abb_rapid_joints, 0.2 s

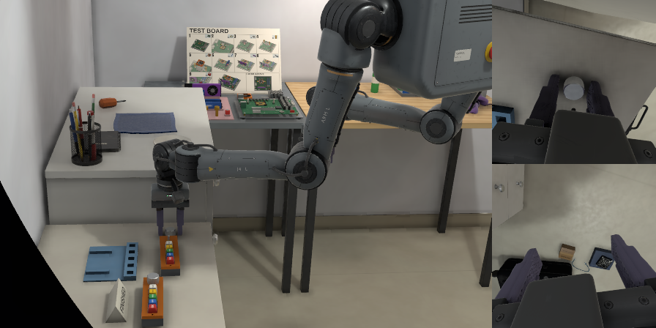R joints 13 -6 -27 82 2 -97 26, 463 -26 873, 0 0 -100, 0 -100 0, 94. L joints 4 5 45 83 -33 -90 -37, 360 517 816, 0 0 -100, -40 -92 0, 39. Torso joints 549. Base. Camera -1063 1198 1641, 78 -50 -37, -52 -85 4
T_ROB_R: MoveAbsJ [12.8,-6.5,-27.2,82.4,2.0,-96.7,26.0], vmax, fine, tool0;
T_ROB_R: g_MoveTo 94.0;
T_ROB_L: MoveAbsJ [4.2,4.7,45.5,83.4,-32.7,-89.6,-36.6], vmax, fine, tool0;
T_ROB_L: g_MoveTo 38.9;
Set_torso [549.0];
Set_base [0.0,0.0,0.0];

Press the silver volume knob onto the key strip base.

T_ROB_L: g_MoveTo 0.0;
Set_base [0.0,-0.1,0.0];
